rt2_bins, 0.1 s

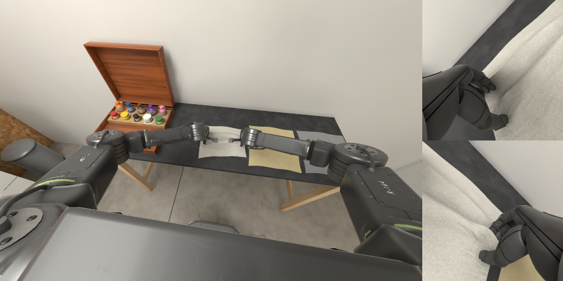R 568 -92 853, 1 0 -100, 100 -2 1, 29, tips 13 19 105, 18 62 106, 3 59 106, -10 60 102, -24 60 92. L 561 102 852, 1 0 -100, -100 3 -1, 47, tips 13 -12 104, 17 -70 105, 4 -74 105, -11 -68 103, -23 -70 92. Base. Head 8 55. Camera 123 10 1478, 57 8 -82, 14 -99 0

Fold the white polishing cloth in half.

0 128 128 128 128 128 128 163 128 128 128 128 128 128 128 128 128 128 128 128 128 128 128 128 128 128 128 128 128 148 128 128 128 128 129 128 128 129 128 128 130 128 128 129 128 128 128 128 128 128
